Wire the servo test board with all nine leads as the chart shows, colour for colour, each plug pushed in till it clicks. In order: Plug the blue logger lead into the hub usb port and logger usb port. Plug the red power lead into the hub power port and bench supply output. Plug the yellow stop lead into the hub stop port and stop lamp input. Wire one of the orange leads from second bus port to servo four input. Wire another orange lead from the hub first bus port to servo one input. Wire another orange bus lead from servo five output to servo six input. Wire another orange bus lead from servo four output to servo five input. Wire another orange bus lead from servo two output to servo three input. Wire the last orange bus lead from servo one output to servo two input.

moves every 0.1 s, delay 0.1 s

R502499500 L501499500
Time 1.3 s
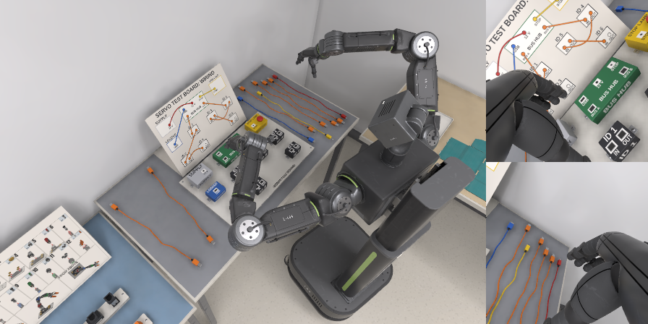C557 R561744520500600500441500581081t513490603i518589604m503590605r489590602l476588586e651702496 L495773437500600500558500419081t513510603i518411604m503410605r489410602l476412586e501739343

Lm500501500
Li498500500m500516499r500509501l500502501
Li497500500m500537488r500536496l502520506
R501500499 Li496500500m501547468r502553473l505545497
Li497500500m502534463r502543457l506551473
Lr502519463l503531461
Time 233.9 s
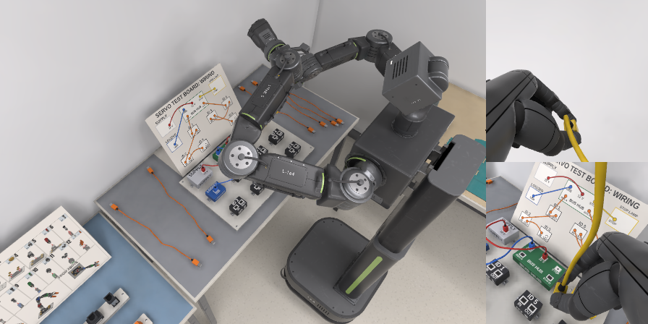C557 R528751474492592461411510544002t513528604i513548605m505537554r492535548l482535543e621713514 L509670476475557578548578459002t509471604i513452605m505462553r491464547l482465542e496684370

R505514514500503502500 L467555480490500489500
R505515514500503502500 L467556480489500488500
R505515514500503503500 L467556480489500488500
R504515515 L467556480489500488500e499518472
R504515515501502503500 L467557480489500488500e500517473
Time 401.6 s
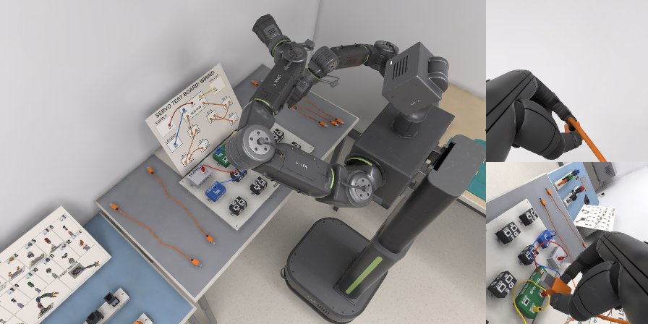C557 R542744470474594521435499424005t513527604i513551605m506538553r491536547l482535543e629725513 L514665479474554580544580460002t510473604i514453605m505463553r492464547l482465543e504666366

R499501498501500500500 L501496499
hold
Lt507480493
Rt503518494
hold
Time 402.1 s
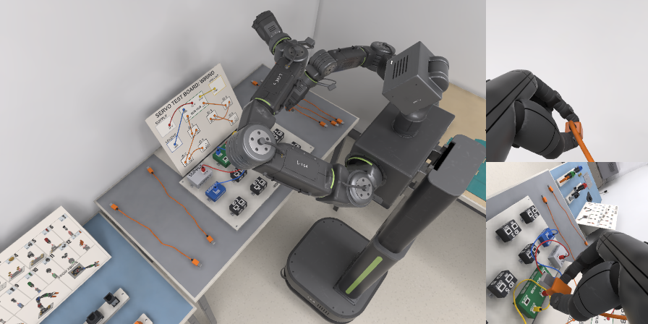C557 R541745469474594523434500425005t513527604i513551605m506538553r491536547l482535543e627725513 L513662479472552581543582462001t509472604i517453605m505463553r492464547l482465543e504665366

Lt508481493
R502499500
L502499499
hold
Lt508480492
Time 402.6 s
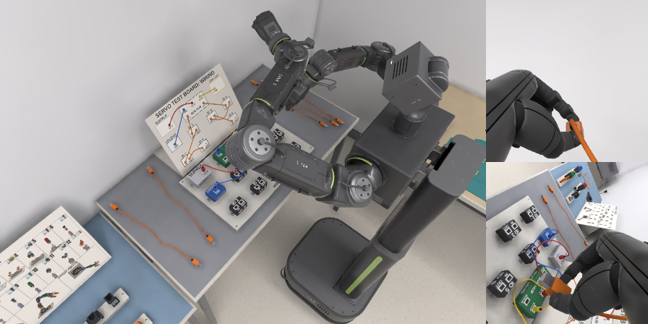C557 R541745469474594523434500425005t513527604i513551605m506538553r491536547l482535543e627725513 L513663479472552581543582462002t511472604i517453606m505463553r492464547l482465543e504665366

hold
L501500499
hold
hold
Rt502512496i502488496
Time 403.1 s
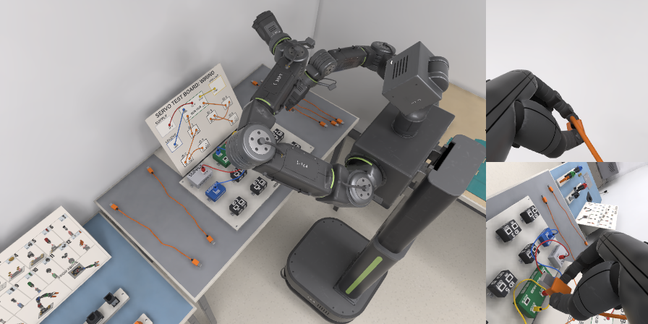C557 R541745469474594523434500425005t513527604i513551605m506538553r491536547l482535543e627725513 L513663479472552581543582462002t514472604i517453606m505463553r492464547l482465543e504665366

Rt500503499i500497499
Rt500499500i500501500
Rt500499500i500501500
Rt500498500i500502500
Rt500498500i500502500
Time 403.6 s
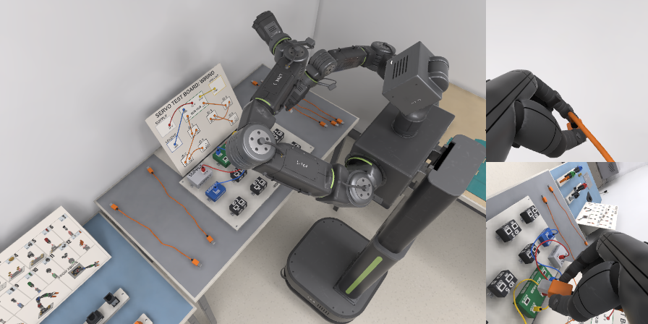C557 R541745469474594523434500425008t513525604i513553605m506538553r491536547l482535543e627725513 L513663479472552581543582462002t515472604i516453606m505463553r492464547l482465543e504665366

Rt500493500i500506500m500500502r500500501l500500501
Rt500491500i500509500m500499505r500497503l501497503
Rt500493500m500498506r500499504l500499503
Rm500499506r500499503l500499505
Rm500500504r500501504
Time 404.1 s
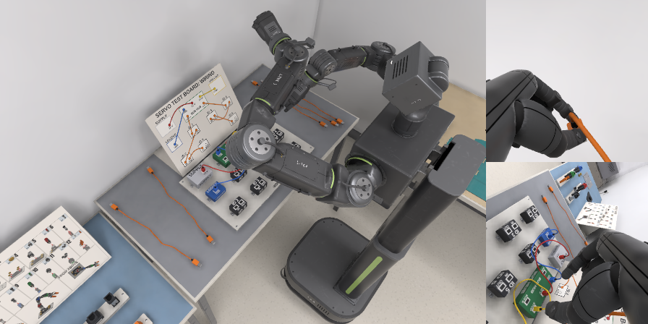C557 R541745469474594523434500425020t513517604i513562605m506537557r491534550l482533545e627725513 L513663479472552581543582462002t516472604i516453606m505463553r492464547l482465543e504665366

Rm500500503l501499503
Rl501499502
Rr500500502l501500501
R502498500499501500500
R505493504498504500500 Lt504481493i501520491
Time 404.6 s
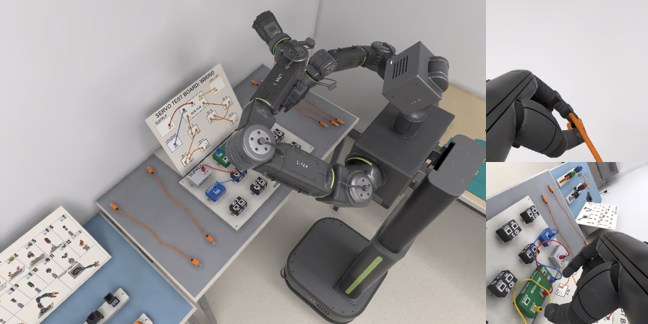C557 R541745469474594523434500425022t513515604i513563605m506536562r491535554l482533550e627725513 L513663479472552581543582462002t516472604i516453606m505463553r492464547l482465543e504665366

R507489508495508499500r500499501
R509484513492513499500
R508484516489516498500 Lt501480492i503517492
R505487517487519498500
R500493518487520497500 Lt499481493i503518492
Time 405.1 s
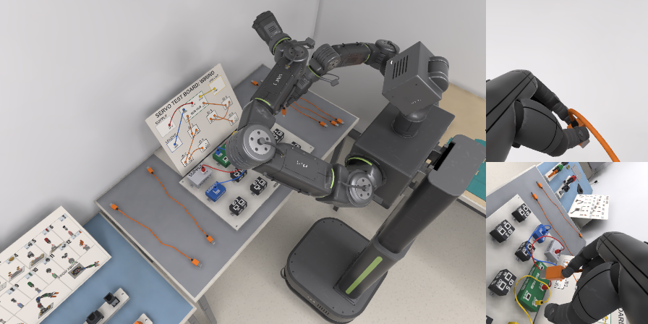C557 R543741473478596518426495433022t513515604i513563605m506536562r492534555l482533550e631723514 L513663479472552581543582462002t519472604i514453606m505463553r492464547l482465543e504665366

R496498518487520497500 Lt499481493i500520491
R493501518487520497500
R493502517486521497500 Li504518492
R493502517486521497500
R493503517487521498500
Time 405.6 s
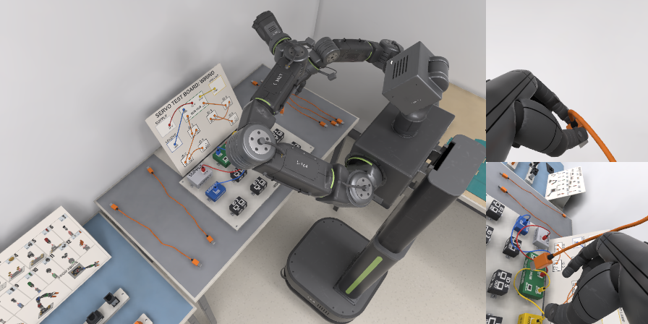C557 R542740480485599505410488458022t513515604i513563605m506536562r492534556l482533550e634724514 L513663479472552581543582462002t518472604i513453606m505463553r492464547l482465543e504665366

R492503517487521498500 Lt499481493
R492503517487520498500
R492503517487520497500
R493503517487520497500
R493503516487521497500 Lt498481493i504519492
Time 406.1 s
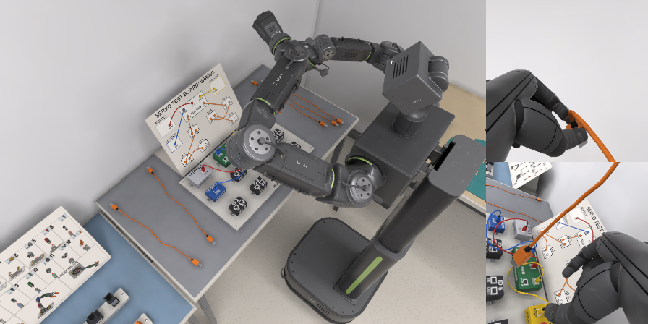C557 R539741487488599489402487488022t513515604i513563605m506536562r492534556l482533550e635726513 L513663479472552581543582462002t517472604i513453605m505463553r492464547l482465543e504665366

R493503514487521498500
R493505511487521498500
R493507505486521498500
R493510500487520497500
R493511496487520497500
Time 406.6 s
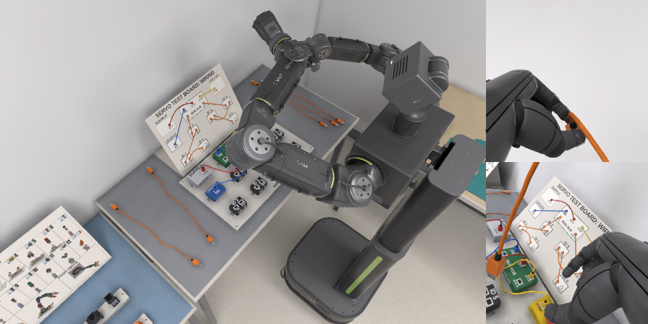C557 R536743492486596474402491519022t513515604i513563605m506536562r492534556l482533550e635727513 L513663479472552581543582462002t514472604i513452606m505463553r492464547l482465543e504665366

R493511493488518498500
R495509493491515498500
R497506494494510499500
hold
R500501498498503500500
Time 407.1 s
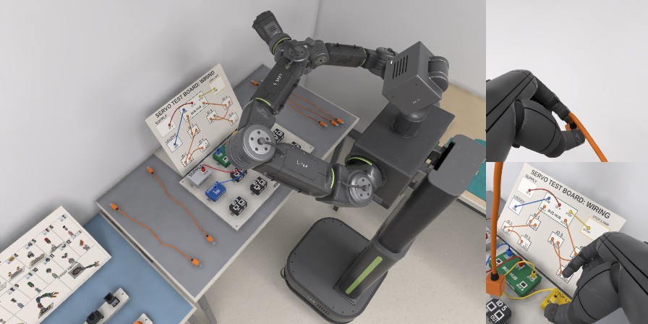C557 R533747490482591463409499542022t513515604i513563605m506536562r492534556l482533550e633731512 L513663479472552581543582462002t514472604i513452606m505463553r492464547l482465543e504665366

R500500499499501500500
hold
hold
hold
hold
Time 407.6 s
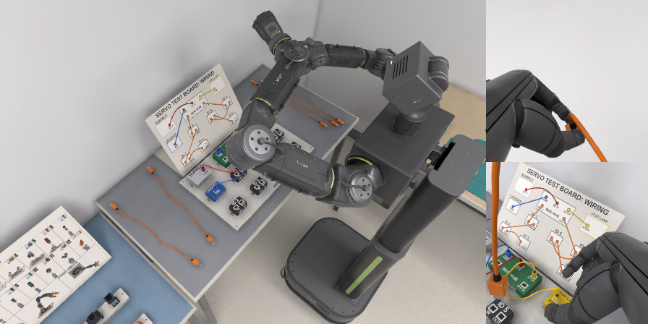C557 R533747490481591462410500544022t513515604i513563605m506536562r492534556l482533550e633731512 L513663479472552581543582462002t513472604i513452606m505463553r492464547l482465543e504665366

hold
hold
hold
hold
hold
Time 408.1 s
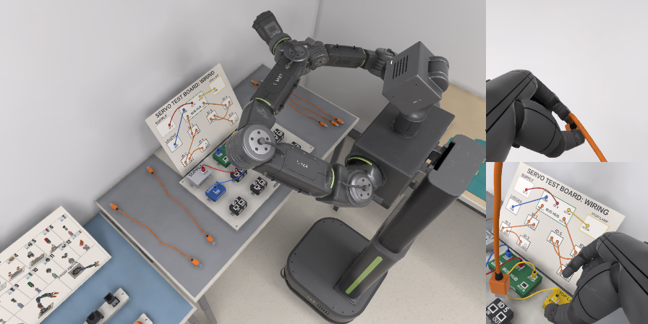C557 R533747490481591462410500544022t513515604i513563605m506536562r492534556l482533550e633731512 L513663479472552581543582462002t513472604i513452606m505463553r492464547l482465543e504665366

hold
hold
hold
hold
Lt500481493i504520491
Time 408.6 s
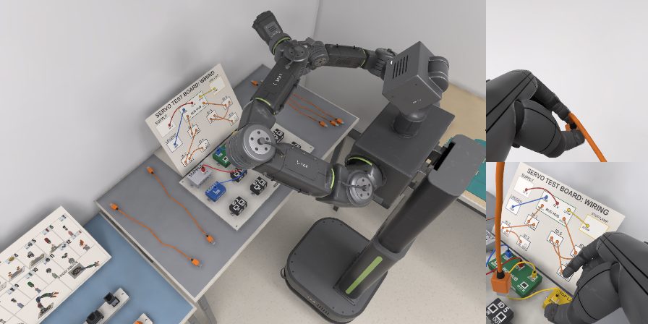C557 R533747490481591462410500544022t513515604i513563605m506536562r492534556l482533550e633731512 L513663479472552581543582462002t513472604i513452606m505463553r492464547l482465543e504665366

hold
hold
R500500496500498500500t500501500i500499500
R499500493501495499500t500504500i500496500
R498501488501490498500t501510498i501490498m500500499r500500498l500500499 Lt505481493
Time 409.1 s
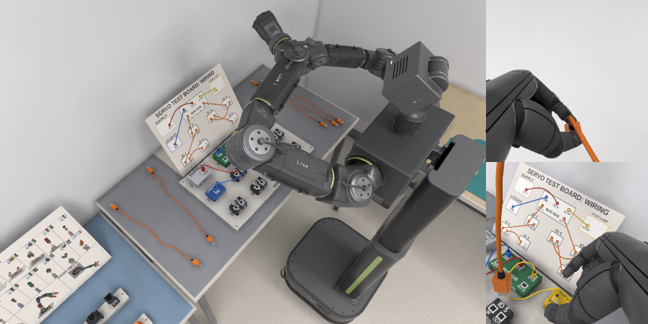C557 R533747490481591462410500544021t513515604i513563605m506536562r492534556l482533550e633731512 L513663479472552581543582462002t510472604i513453606m505463553r492464547l482465543e504665366

R496502484501486498500t500503500i500497500m500501500r500500499l500500501
R495502481501484498500t499498500i499503500m500500501r500500501l500500501
R495502479501484498500t499495501r500500501
R495502478500487498500e484498498
R496501477500490498500
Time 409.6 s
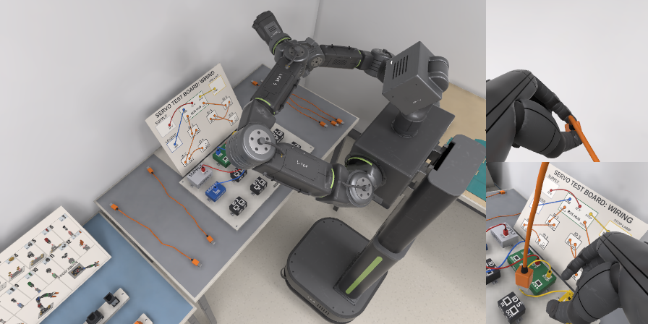C557 R531748484491591461404502527017t513518604i513560605m506536562r492534555l482533550e628731511 L513663479472552581543582462002t511472604i513453606m505463553r492464547l482465543e504665366

R496501478
R497499479
R498499483
R499499487
R500500492
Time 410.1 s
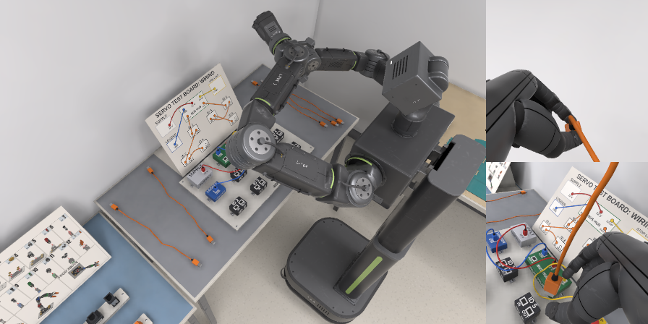C557 R529749476496592460402504519019t512517605i512561605m506536563r492534555l482533550e623731510 L513663479472552581543582462002t511472604i513453606m505463553r492464547l482465543e504665366

L501499499
hold
hold
hold
Lt506481492i504519491
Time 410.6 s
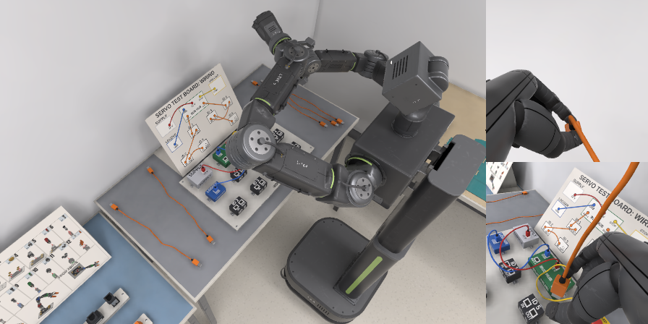C557 R529749474496592460402504519019t512517605i512561605m506536563r492534555l482533550e622731510 L513663479472552581543582462002t511472604i513453606m505463553r492464547l482465543e504665366

hold
hold
hold
Lt502480493
hold
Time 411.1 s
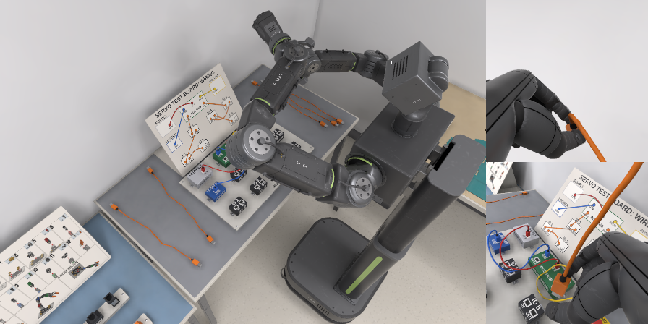C557 R529749474496592460402504519019t512517605i512561605m506536563r492534555l482533550e622731510 L513663479472552581543582462002t515473604i513453605m505463553r492464547l482465543e504665366

hold
hold
hold
hold
R498500499
R496500499
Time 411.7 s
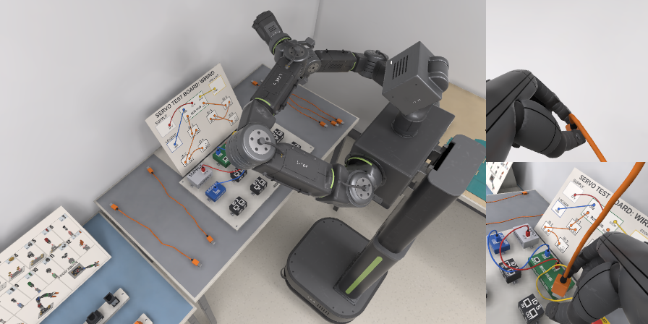C557 R529749474496592460402504519019t512517605i512561605m506536563r492534555l482533550e622731510 L513663479472552581543582462003t514473604i513453605m505463553r492464547l482465543e504665366

R494501499
R494501499
Lt501480492
hold
hold
